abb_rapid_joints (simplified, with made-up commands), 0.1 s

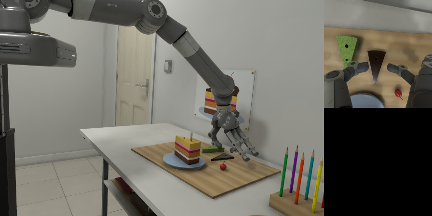R joints -25 83 -17 53 19 42 48, 776 228 49, 18 9 -98, 53 -84 2, 45, tips 0 -35 158, 30 123 159, 0 33 160, -30 122 159. Torso joints 941. Base. Camera 403 -747 365, 9 99 -15, 100 -8 6
MoveAbsJ [-25.1,82.5,-17.2,53.1,18.9,42.4,48.1], v10, fine, tool0;
g_MoveTo 45.0;
Set_thumb [0.0,-35.2,158.0];
Set_index [30.3,122.8,158.8];
Set_middle [0.0,33.2,160.0];
Set_ring [-30.3,122.3,159.2];
Set_torso [941.4];
Set_base [0.0,0.0,0.0];

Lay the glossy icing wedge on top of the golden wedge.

MoveAbsJ [-25.1,82.9,-17.3,52.6,18.8,42.7,48.2], v30, fine, tool0;
g_MoveTo 45.9;
Set_thumb [0.0,-35.0,157.5];
Set_index [30.3,124.8,156.9];
Set_middle [0.0,33.4,160.1];
Set_ring [-30.3,124.7,156.9];
Set_base [-0.1,0.0,0.0];
